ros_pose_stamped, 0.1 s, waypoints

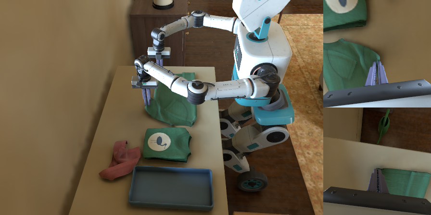R 560 -149 782, 0 0 -100, -100 -1 0, 3. L 600 149 808, 0 0 -100, 100 1 0, 6. Base. Camera 394 1130 1790, 9 -69 -72, -100 -9 -5
right_pose: {position: {x: 0.5597, y: -0.1495, z: 0.7817}, orientation: {x: -0.709, y: 0.705, z: -0.003, w: 0.000}}
right_gripper: {position: 0.0029}
left_pose: {position: {x: 0.5999, y: 0.1486, z: 0.8085}, orientation: {x: -0.702, y: -0.712, z: 0.002, w: 0.001}}
left_gripper: {position: 0.0061}
base: {forward: 0.0000, left: 0.0000, turn_left: 0.000}

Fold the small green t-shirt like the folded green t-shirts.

right_pose: {position: {x: 0.5533, y: -0.1500, z: 0.7927}, orientation: {x: -0.711, y: 0.703, z: 0.001, w: -0.001}}
right_gripper: {position: 0.0041}
left_pose: {position: {x: 0.5893, y: 0.1509, z: 0.8315}, orientation: {x: -0.703, y: -0.711, z: -0.003, w: -0.002}}
left_gripper: {position: 0.0071}
